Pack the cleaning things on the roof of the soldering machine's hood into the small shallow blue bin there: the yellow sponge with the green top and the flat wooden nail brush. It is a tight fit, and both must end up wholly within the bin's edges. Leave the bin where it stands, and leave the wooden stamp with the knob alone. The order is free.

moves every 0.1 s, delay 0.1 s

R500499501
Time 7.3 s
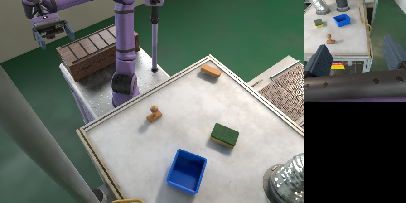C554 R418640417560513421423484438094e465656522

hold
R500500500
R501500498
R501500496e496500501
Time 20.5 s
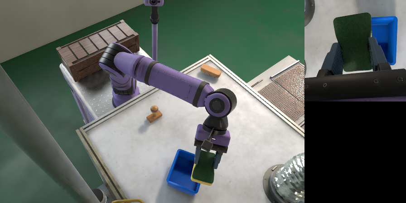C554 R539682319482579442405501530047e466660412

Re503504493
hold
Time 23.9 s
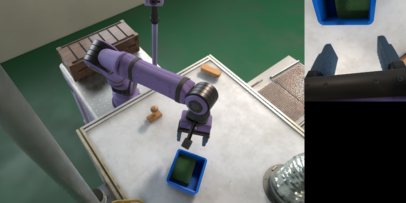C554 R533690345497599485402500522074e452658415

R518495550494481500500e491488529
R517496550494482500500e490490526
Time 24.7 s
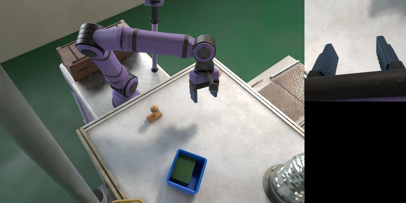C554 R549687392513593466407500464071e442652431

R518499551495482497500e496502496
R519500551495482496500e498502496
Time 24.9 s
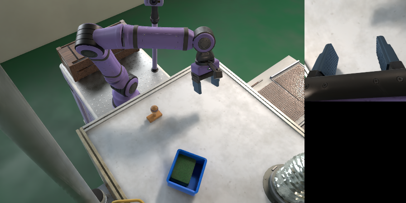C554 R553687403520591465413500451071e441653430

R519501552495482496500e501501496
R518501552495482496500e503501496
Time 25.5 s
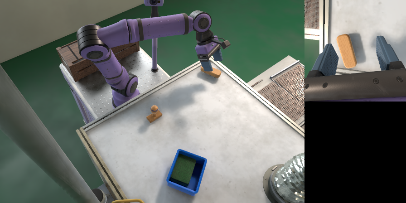C554 R565689435542584467439500420071e443653429

R505504517499493498500
R501501506
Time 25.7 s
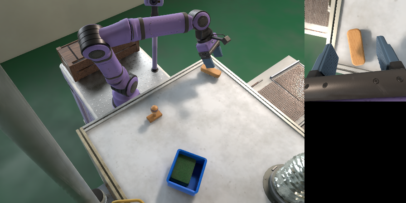C554 R567691441546583469446499416071e444653429

hold
hold
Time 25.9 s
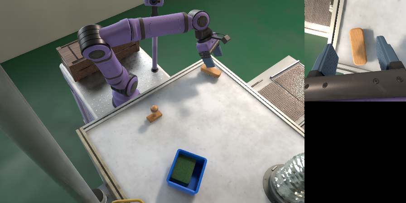C554 R567691441547583470447500416071e444653429

hold
hold
hold
R499499501
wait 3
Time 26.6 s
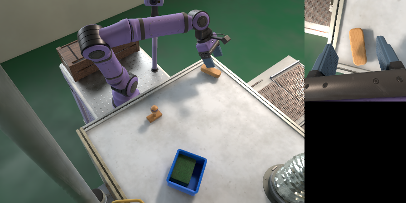C554 R567691441547583470446500416071e444653429

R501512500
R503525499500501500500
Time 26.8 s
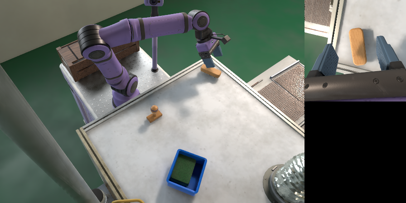C554 R567691441547583470446500416071e444653429

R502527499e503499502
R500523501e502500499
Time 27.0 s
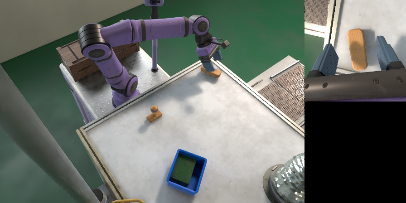C554 R568696441547583470446500416071e444652430

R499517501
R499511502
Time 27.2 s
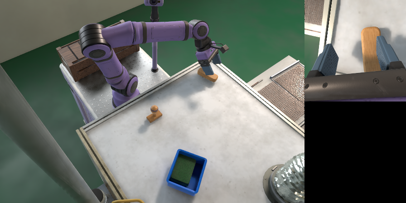C554 R568702440547583470446500416072e445652429

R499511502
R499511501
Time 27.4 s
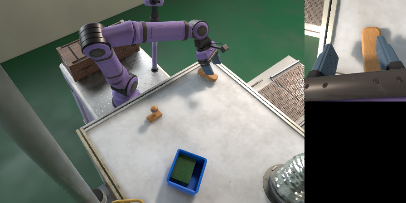C554 R568702440547582468446498416072e445652430

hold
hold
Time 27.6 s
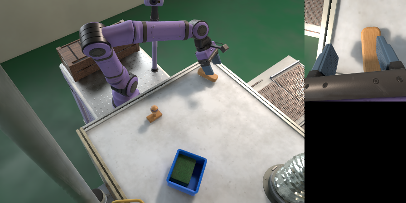C554 R568702440547582468446497416071e445652431

R499502501
R498493500504502500500
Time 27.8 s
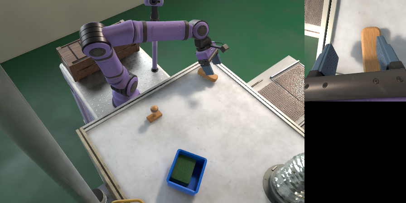C554 R568702440546582467446497416071e445652431

R495481496503504499500
R492473493502504499500e492504492
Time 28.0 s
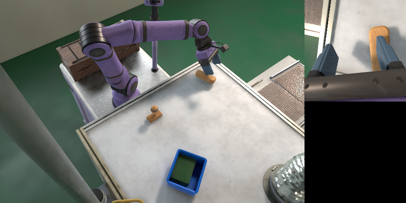C554 R568701440546583468445498416071e445652431

R489480490501504499500e491505490
R489489489
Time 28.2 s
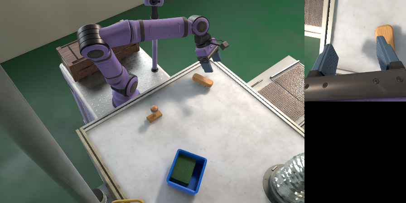C554 R566696438545583468443499418071e443653429

R492496493500501500500
hold
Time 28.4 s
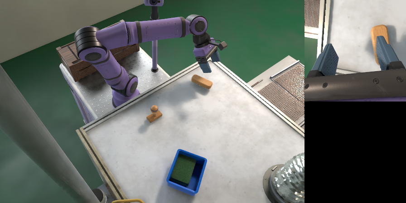C554 R563693435545583467441500419071e441654427

hold
hold
R491500489500499500500
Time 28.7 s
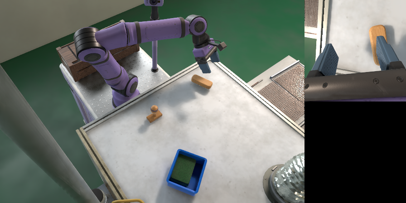C554 R563693435545583467441500419071e440654427

R483502477500497501500
R481506476500497501500e481515477
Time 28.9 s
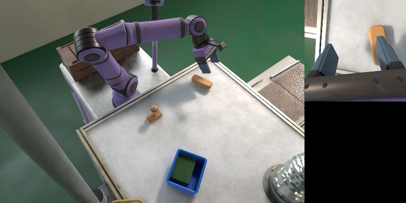C554 R562693433545583467441500419071e439655425

R486511483500497500500e485513481
R492518491e490507490
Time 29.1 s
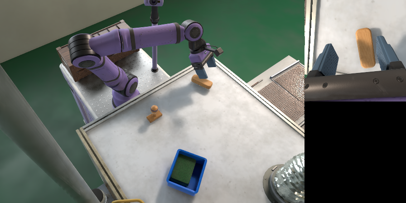C554 R558694427545584469443500418071e434658420

R497522498e496502497
R500519502
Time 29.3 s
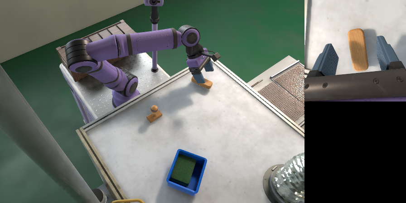C554 R556698424546584470445500417071e432660418

R500514502
R499507501
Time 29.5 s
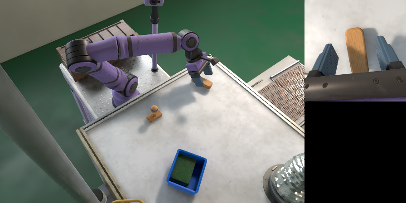C554 R556702424546584470445500417071e432660418

hold
hold
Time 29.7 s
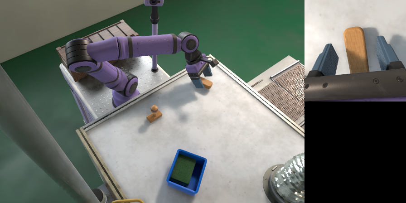C554 R556705424546584469445500417071e432660418

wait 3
R500499502
hold
R500499502
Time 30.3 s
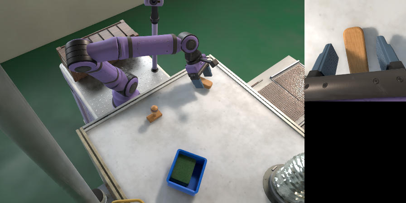C554 R556705424546584469445500417071e432660418

R500499502
hold
R500499502500500500460
R499499502500500500460
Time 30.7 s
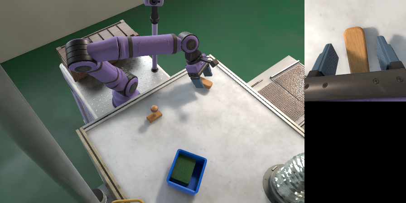C554 R556705424546584470445500417071e432660418

R499499501500500500460
R500499501500500500460
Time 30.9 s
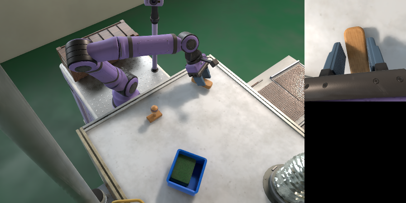C554 R556705425546584470445500417036e432660418

R500499502500500500490
R499499502500500500490
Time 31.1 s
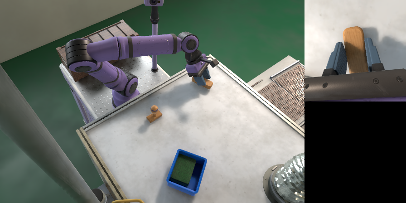C554 R556705424546584470445500417035e432660418

R499499501500500500490
hold
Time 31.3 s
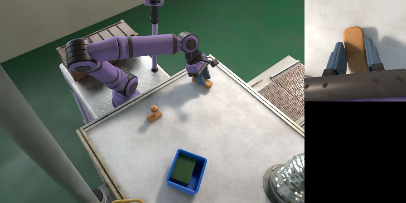C554 R556705425546584470445500417035e432660418

hold
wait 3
R498487495
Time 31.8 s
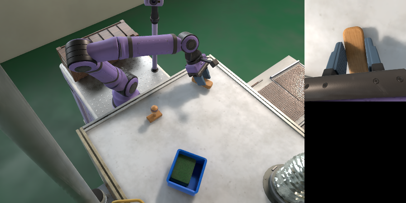C554 R556705424546584470445500417035e432660418

R496476486500501500500e496504494
R493473471500506500500e494504497
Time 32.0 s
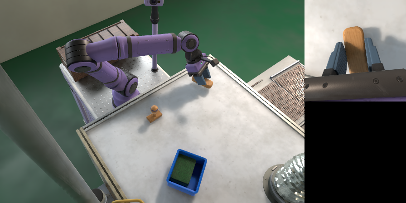C554 R555702422546584470445500417035e431660418

R490475457499512500500e493500504
R487478450499518500500e495496511
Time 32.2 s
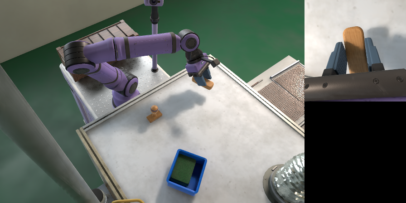C554 R554696415544584467440500420035e430661417

R486482449499521500500e499493515
R486486448499522500500e503491517
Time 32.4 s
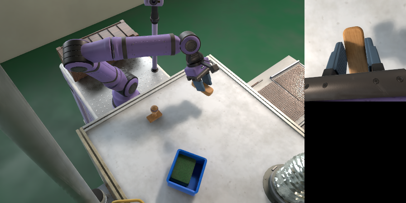C554 R552693406540584463432500427035e429660419

R486489447499522500500e507490516
R485490446499523500500e511490515
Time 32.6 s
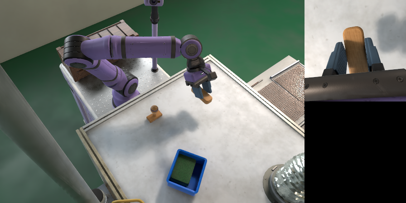C554 R548689391532584455418500442035e429659422

R485491446499522500500
R485492446499522500500
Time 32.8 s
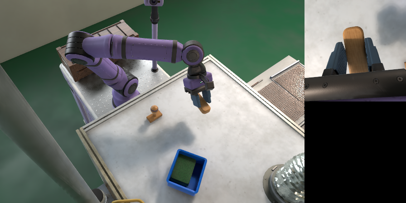C554 R545688379524584451410500457035e432657425

R485493447499522500500e524491509
R485493448499522500500e526494502
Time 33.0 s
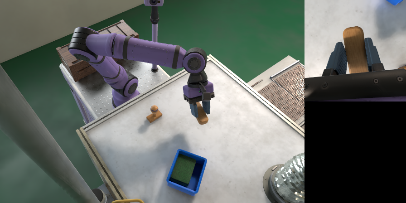C554 R542686367515584448404500472035e436655428

R485494447499523500500e527498494
R485495447499523499500
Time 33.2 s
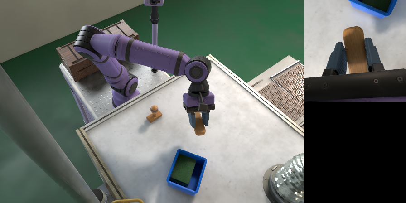C554 R539685355506584446401500488035e441653428

R485496448499522500500
R485497447499522500500
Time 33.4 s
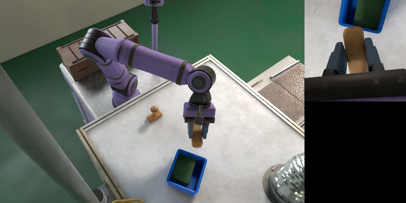C554 R536685343497584446400500505035e447654425

R486498449498521500500
R488501457498518500500
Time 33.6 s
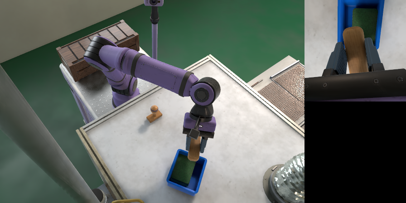C554 R532685331488584447402500521035e452657418

R491502468499514500500
R495501483500508500500
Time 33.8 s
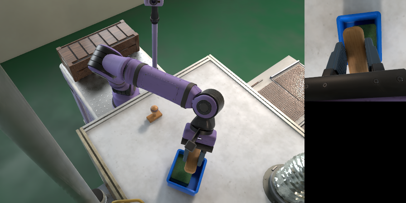C554 R530685322482584448406500533035e456661411

hold
hold
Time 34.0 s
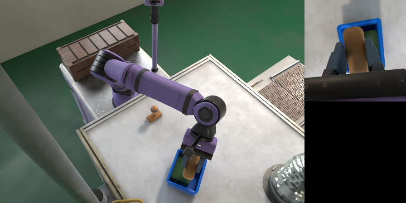C554 R529686319479584450407500538035e458663407

hold
R503506501495500493500
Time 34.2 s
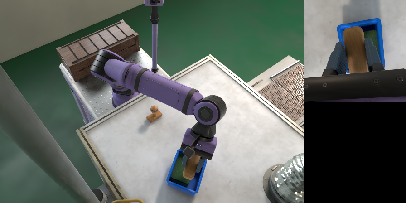C554 R529686319479584449407500538035e458663407

R506514500492500487500
R506517499491500485500e483494512
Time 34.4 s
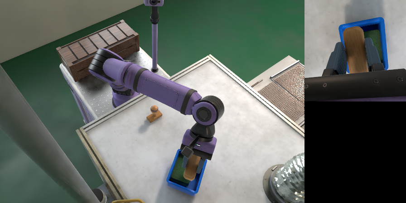C554 R530688319485583446408508538035e456662408

R507517499492500486500
R506516501495500491500
